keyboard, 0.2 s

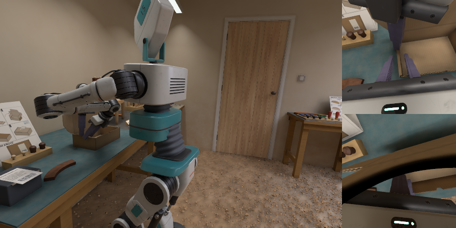R -505 345 1014, -3 100 -9, 67 9 74, 0. L -460 352 999, -62 75 20, 31 0 95, 35. Base. Camera 434, 1 20 98, 100 -5 0

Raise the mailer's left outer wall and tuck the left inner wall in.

R> d2 r41 w3 z40 L> d18 r31 s10 k2 e1 l5 z19
